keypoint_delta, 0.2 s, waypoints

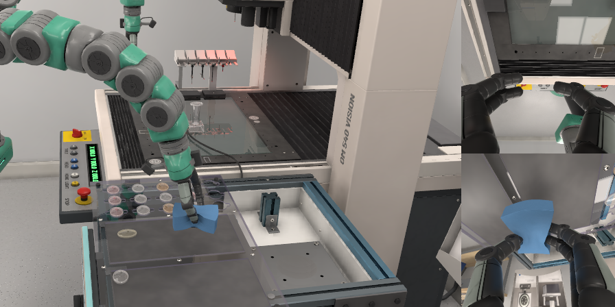R -35 650 1123, 30 95 0, 2 0 100, 31, tips 0 -28 146, 12 20 147, -12 19 147. L -309 582 2057, 0 100 0, 21 0 -98, 44, tips 0 31 130, 12 -30 131, -12 -30 131. Camera 754, 3 41 91, 100 -7 0

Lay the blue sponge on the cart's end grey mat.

R505503448498499511500500482t500511497i500491498m500492498 L500500500499500504501500495t500501500i500500500m500500500
